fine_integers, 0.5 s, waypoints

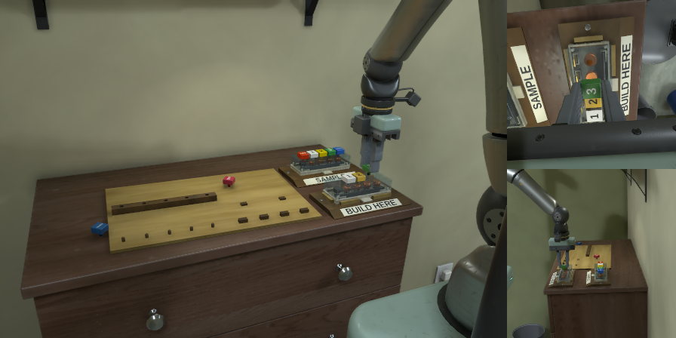R 440 -46 81, 0 0 -100, -100 -2 0, 23. Base. Camera -296 517 433, 86 -33 -38, -35 -94 2
44015,-4556,8147,22469,-21930,-44,2261,0,0,0

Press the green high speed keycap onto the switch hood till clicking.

44012,-4473,7593,22576,-21832,-38,0,0,1,0
